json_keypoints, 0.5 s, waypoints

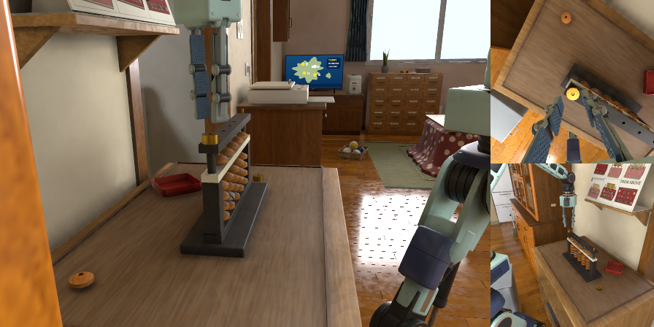R 557 -209 254, 1 0 -100, 9 -100 0, 37. Base. Camera 846 346 339, -51 -81 -27, -84 54 -2
{"arm": {"points": [556.6, -209.5, 374.5, 554.5, -180.8, 254.6, 559.9, -237.6, 254.4]}, "base": [0.0, 0.0, 0.000]}

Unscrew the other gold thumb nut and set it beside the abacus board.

{"arm": {"points": [556.5, -211.2, 340.8, 554.8, -182.4, 220.8, 560.3, -239.1, 220.7]}, "base": [-0.1, -0.1, 0.000]}
